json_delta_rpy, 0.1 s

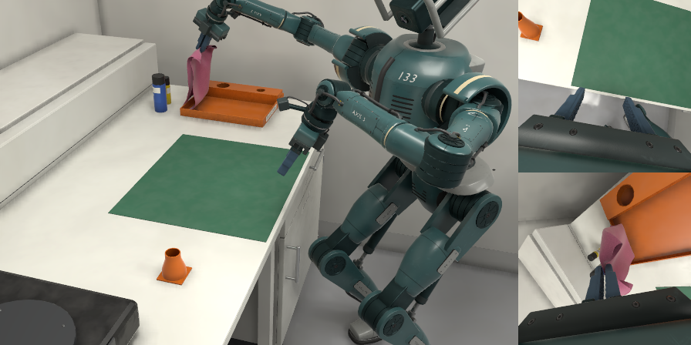R 366 -700 224, 27 -41 -87, -48 73 -49, 5. L 431 40 167, 34 -32 -89, -69 -73 0, 70. Base. Camera 1016 1086 824, -38 -78 -50, -90 44 1

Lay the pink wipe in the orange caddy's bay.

{"right": {"position": {"x": -12.0, "y": 10.8, "z": -11.7}, "rotation": {"roll": 2.1, "pitch": 1.5, "yaw": 1.0}, "grip": 0.03}}
